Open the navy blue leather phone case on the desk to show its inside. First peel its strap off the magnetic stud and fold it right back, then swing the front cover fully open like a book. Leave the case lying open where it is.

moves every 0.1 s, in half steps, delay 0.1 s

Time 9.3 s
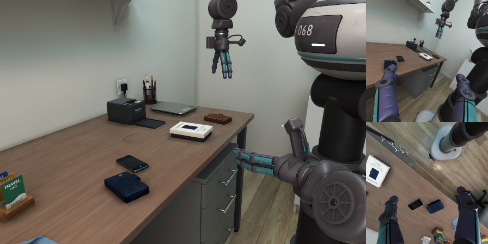C519 R526529443500600500526500404083t500450596i508549597m492549597e553438449 L531542342482507598596480519083t500550596i508451597m492451597e565490299

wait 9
R500500500500502500500 L499500501
R491500497497510500500t500504500i500496500m500496500 L493498507497498500500t500496500i500504500m500504500
R481500496494522500500t500507500i500493500m500493500 L485496516494494500500t500493500i500507500m500507500
R473500494490532499500t500510497i500490497m500490497 L477494525493492499500t500490500i500510500m500510500
R467500491489540498500t500510493i500490493m500490493 L470492529491492497500t500489500i500510500m500510500
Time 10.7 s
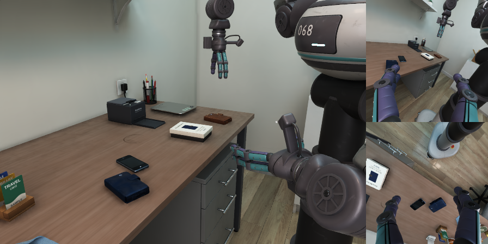C519 R523529443500600497516497401077t500455596i508543597m492543597e552438450 L528541344479509597596481522077t500545596i508456597m492456597e564489299

R461500489487550499500t500509492i500490491m500490491 L465490535490490499500t500491500i500511500m500511500
R454500488484558499500t500509490i500490490m500490490 L459490541487486499500t500493500i500511500m500511500
R450500486483564501500t500504494i500496495m500496495 L455490546484486499500t500495500i500511500m500511500
R447502486482568499500t500503496i500497496m500497496 L452488548484486499500t500495500i500509500m500509500
R444502486482568499500t500503498i500498498m500498498 L451486550484484499500t500494500i500505500m500505500
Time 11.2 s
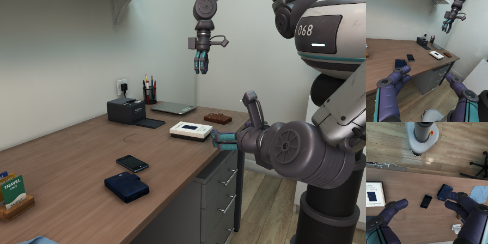C519 R511529439496599484465484408049t500469585i508529586m492529586e546442452 L517539355469521593592483534050t500533596i508472597m492472597e560485302

R444500484482568499500t500503500i500499500m500499500 L451488550484484499500t500493500i500503500m500503500
R444500484482570499500t500502500i500499500m500499500 L451488550484484499500t500499499i500504499m500504499
R446502485482570499500t500501500 L451488550486484498500t500485497i500516496m500516496
R446502485482570499500 L451488550486484498500t500501500i500501500m500501500e474492531
R446500485482570499500 L450488551484484499500t500499501i500497501m500497501e474498531
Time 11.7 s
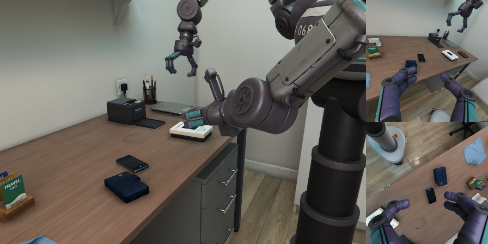C519 R496530435483595474418472451044t500471584i508527585m492527585e539446452 L504536368456533584586487550028t500522595i508483595m492483595e555482308

R446500485482570499500 L450486551483484501500t500501501i500494502m500494502e474506531
R446500485482568499500 L451486550484484499500t500499500i500496500m500496500e474508533
R444500484482568499500 L451488550486484498500i500498500m500498500e471496546
R446500482480570501500 L451490550486484498500t500501500e465474573
R447502484480570501500 L450488551484484499500t500501500
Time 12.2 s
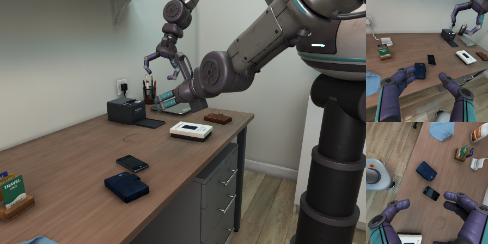C519 R481530431467591474406470515044t500472584i508527585m492527585e533449446 L490533382446545571578494563035t500523596i508477597m492477597e547482318

R446502485482570499500 L449488549484484499500
R444500484482568499500 L449486549484484499500
R446500482482568499500 L448488547484482499500
R450500483482566499500 L452488546487484499500
R454500485484560499500 L456488544487486499500
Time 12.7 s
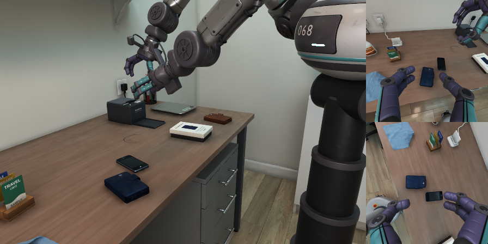C519 R466530427454587485435479573044t500472584i508527585m492527585e528455433 L477531395437555555567504574036t500524596i508477597m492477597e541474344

R460500487487552499500 L465492538487488499500
R464500489487544499500 L470492532490490499500
R473500491490536499500 L476492526493492499500
R479498494493526499500 L479496519494494500500
R490498496496514502500 L490498510
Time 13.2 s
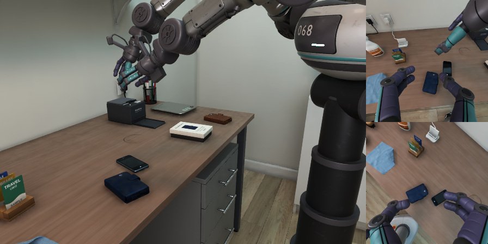C519 R456530424451587495470489595044t500472584i508527585m492527585e525464418 L468528404433560544560510579036t500524596i508477597m492477597e540479358

R496500499499506501500
R500500500 L500498500
hold
hold
hold
R501504501 L501504499
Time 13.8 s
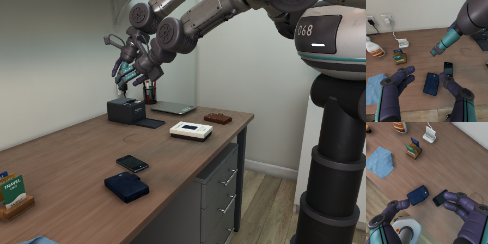C519 R455530424450587496475490596044t500472584i508527585m492527585e524466417 L467528404432560543560511579036t500524596i508477597m492477597e540481360

R501512501e500514497 L501514499e500512503
R500522500e501526496 L501524501e500522503
R500532500e501534499 L501530501e501532501
R501538499e500540500 L500538500e500540500
R501546499e500546500 L500548500e500546500
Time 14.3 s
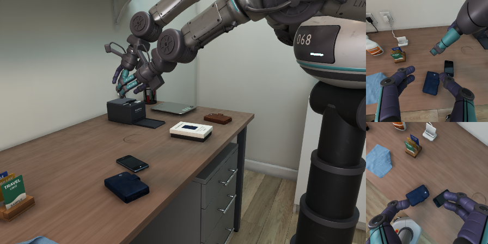C519 R455536424450587496475490596044t500472584i508527585m492527585e524470416 L467534404432560543560511579036t500524596i508477597m492477597e540485360

R500552500e497548500 L500552500e499550501
R501548501e499544501 L500546500e500544500
R501542501e499542501 L500542500e500542500
R500540500e499542501 L501542501e500542500
R500540500e500542500 L501540501e500540500
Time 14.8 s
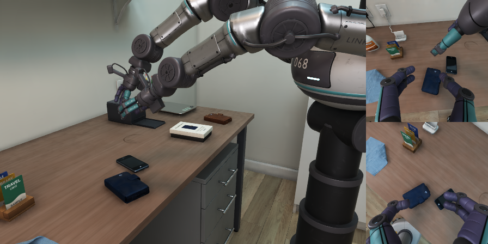C519 R455549424450587496474490596044t500472584i508527585m492527585e524482416 L467547404432560543560511579036t500524596i508477597m492477597e540498361

R500540500e500542500 L500540500e500540500
R500538500e500540500 L501538499e500540500
R501540499e500542500 L501540499e500540500
R501540499e501542499 L500540500e500542500
R501542501e500542500 L500542500e500544500
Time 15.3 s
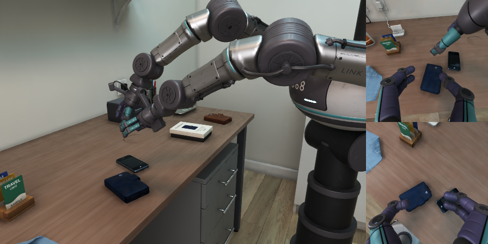C519 R455560423450587496475490596044t500472584i508527585m492527585e524493417 L467558404432560543560511579036t500524596i508477597m492477597e540509361

R501540501e500542500 L500540500e500542500
R500542500e500542500 L500540500e500542500
R500538500e500540500 L501538501e500540500
R500540500e500540500 L501540501e500540500
R500540500e500540500 L501542499e500540500
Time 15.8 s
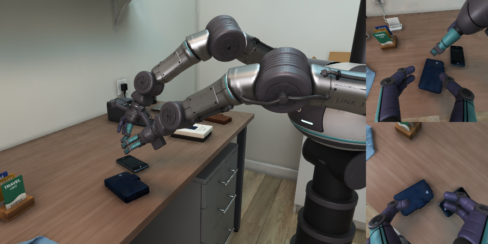C519 R455571424450587496474490596044t500472584i508527585m492527585e524505416 L467569405432560543560511579036t500524596i508477597m492477597e540520361

R500538500e500540500 L501538499e500540500
R500540500e500542500 L500538500e500542500
R503542500e500542500 L500542500e500544500
R501542499e500542500 L500544500e500544500
R500540500e500542500 L501542501e500542500
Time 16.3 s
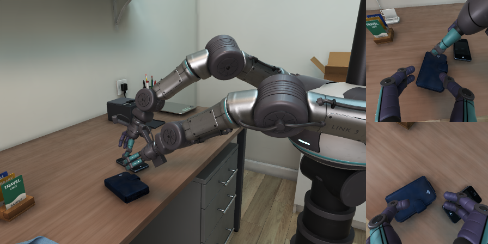C519 R455582424450587496475490596044t500472584i508527585m492527585e524516417 L467580404432560543560511579036t500524596i508477597m492477597e540531360

R500542500e500542500 L501540501e500542500
R501538501e500540500 L500536500e500538500
R500530500e504536498 L500530500e501534499
R500520500e504528498 L500522500e501526499
R500510500e501516499 L501512499e501514499
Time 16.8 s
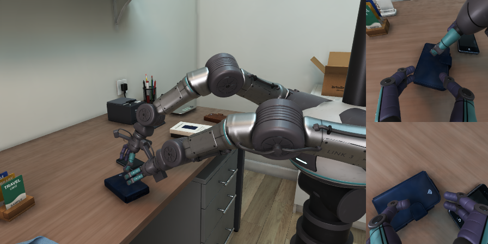C519 R455592424450587496475490596044t500472584i508527585m492527585e524526416 L467590405432560543560511579036t500524596i508477597m492477597e540542360

Le499504499
hold
hold
hold
hold
R500514497 L495512509
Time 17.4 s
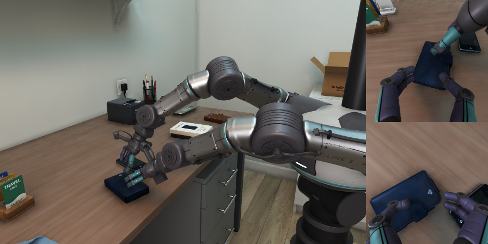C519 R455593424450587496474490596044t500472584i508527585m492527585e524528416 L467591404432560543560511579036t500524596i508477597m492477597e540543360

R498526493 L489524517
R498526493 L489528515e495552506
R498520496 L493524507e496544499
R500516497 L496520502500498500500e499532499
R500512500 L499516501
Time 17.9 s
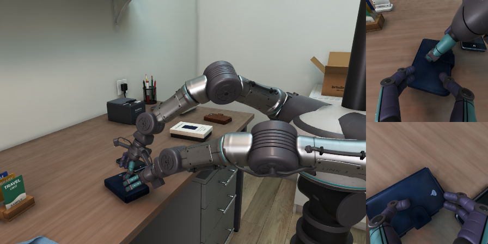C519 R455598422450587496474490596044t500472584i508527585m492527585e523531416 L465596407432560543560511579036t500524596i508477597m492477597e539553361

R500510500 L501516501
R500510500 L501520501
hold
hold
R497504500 Lm500501501
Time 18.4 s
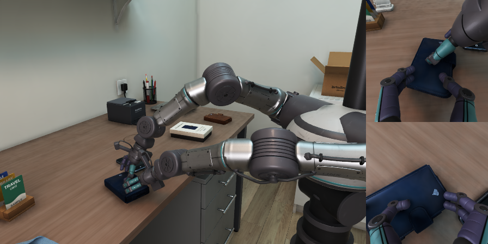C519 R455600422450586496475490596044t500472583i508527585m492527585e522532417 L465597407431559543559511580036t500524596i508477597m492476596e539555362

hold
R499504501t500500501
R500504506 L500518500
R505502510 L500516500
R508502512 Lt500501501
R508500512t500500501
R505498510 Lm500501502
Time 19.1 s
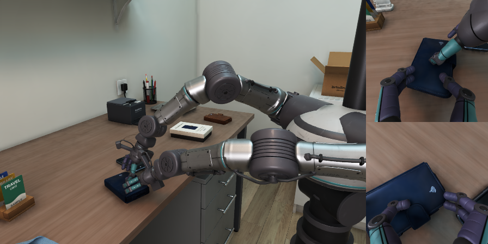C519 R456600424450586496475490596044t500472584i508527585m492527585e522531418 L465597407432559543559511580036t500524596i508477597m492477596e539555362

R505496510
R505492510 L501516501
R506488511t500503499
R509484514501498499500t500504499 Lt500499501
R510482512t500505499
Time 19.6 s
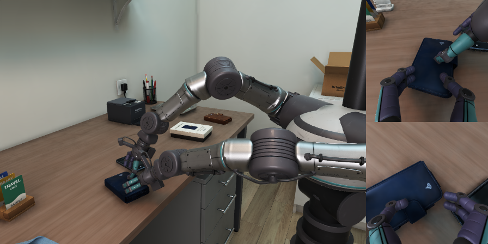C519 R458598425450586496475490596047t500469585i508527585m492527585e523528419 L465597407432559542559511580036t500525596i508477597m492478597e539555361

R506484511t500505499 Lm500500501
R500484506t500505499 Lm500500501
Rt500502499
R497498500t500499500
Rt500498500
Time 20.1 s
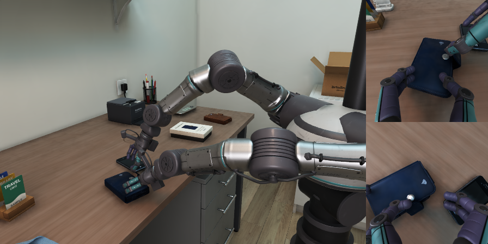C519 R460593427450587496474489596041t500474584i508527585m492527585e525525420 L465597407432559542559511580036t500524596i508477597m492477597e539555361

hold
Lt500500499
hold
Lm500499501
R497502500 Lt500499500m500499501
hold
R497502500 Lt500499501
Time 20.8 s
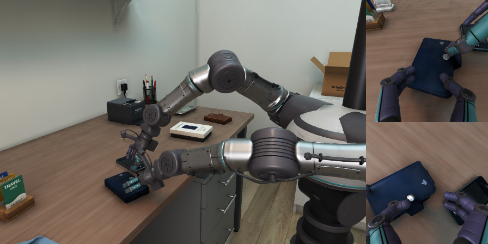C519 R459593427450587496474489596043t500472584i508527585m492527585e525525420 L465597407431559542559511580036t500524595i508477597m492477597e539555362

Lm500499501
Lt500499501
R493504496 Lm500499501
R485508489
R484514485 L501510501
R487524488 L501498501
R497524500 L506488500
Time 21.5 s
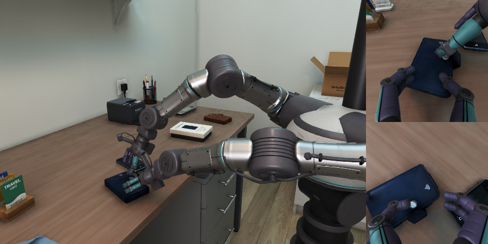C519 R457596425450587496474489596043t500472584i508527585m492527585e524527418 L465597407432560542559511580036t500523596i508477597m492476597e539555361

R510518512 L513478495
R523504522 L526460489498498496500m500501500
R529492530 L539438482494492486500t500501500
R532490533 L549428477491488481500m500501499
R534498531 L553434478491488478500
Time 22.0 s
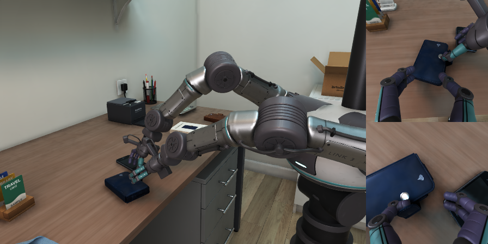C519 R461598430450587496474489596043t500472584i508527585m492527585e524525423 L471587404435566538557510582036t500524596i508477597m492476597e541540359

R532510527 L553446478491488478500
R528520523 L553454478491488478500
R520522516 L554462477491488478500
R510516510 L557474477491488478500
R503508503 L545484481494490483500
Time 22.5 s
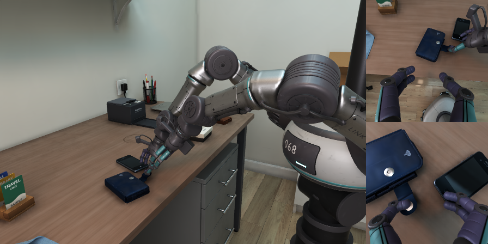C519 R468601436450587496474489596043t500472584i508527585m492527585e525521435 L486574398446580525549506587036t500524596i508477597m492477597e548522354

L522494491
L506498497500500497500
hold
hold
hold
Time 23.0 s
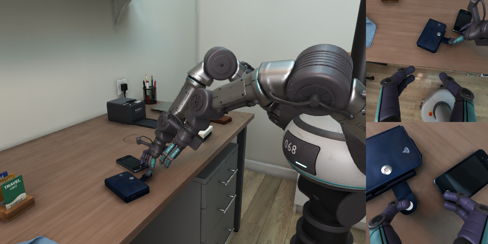C519 R468602436450587496474489596043t500472584i508527585m492527585e524521437 L490573396450584522547505588036t500524596i508477597m492477597e551519352

hold
R501500501
R503498500
R503498500
L500500500
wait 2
R489496509500496508500t500498500i500501500m500501500
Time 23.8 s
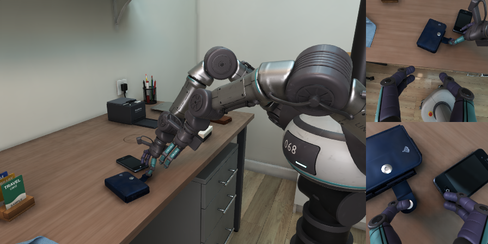C519 R469602436450587496474489596043t500472584i508527585m492527585e524521437 L490573396450584522547505588036t500524596i508477597m492477597e551519352

R477492519499490516500t500495504i500505503m500505503
R471490522498488520500t500491507i500509506m500509506
R474490519499490521500t500490509i500511509m500511509
R472494515501490520500t500491508i500507508m500507508
R472498512501490520500i500505505m500505505
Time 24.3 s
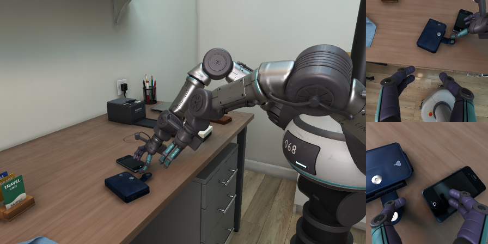C519 R462600441438578491468485594064t500462592i508538593m492538593e525524453 L490573396450584522547505588036t500524596i508477597m492477597e551519352

R471504508501490517500i500502503m500502503
R475506507499494513500
R480504504499496507500
R484502499
R488502495
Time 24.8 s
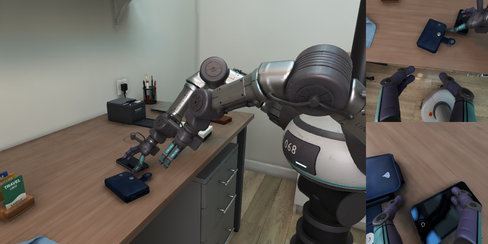C519 R456601442431571487464482592071t500458596i508541597m492541597e524532462 L490573396450584522547505588036t500524596i508477597m492477597e551519352

R490502490500498500500
R490498490
R490496490500498500500
R493490493
R497484497
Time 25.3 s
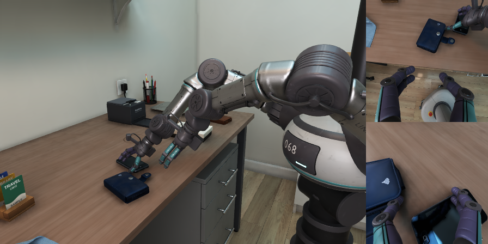C519 R453601440431571486463482591071t500459596i508541597m492541597e522533459 L490573396450584522547505588036t500524596i508477597m492477597e551519352

R497474497
R493468493
R491466489501504496500
R487464485501510493500
R481462479501514490500
